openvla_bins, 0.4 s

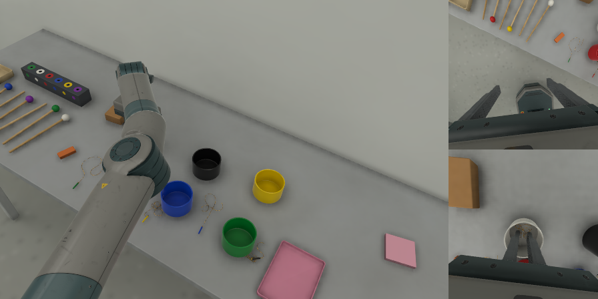R -254 -15 1084, -7 67 74, 90 36 -24, 20. L -660 -38 775, -7 67 74, 100 0 10, 128. Camera 1630, 7 -67 -74

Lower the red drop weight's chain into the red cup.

129 116 113 128 128 128 39 128 128 128 128 128 128 255
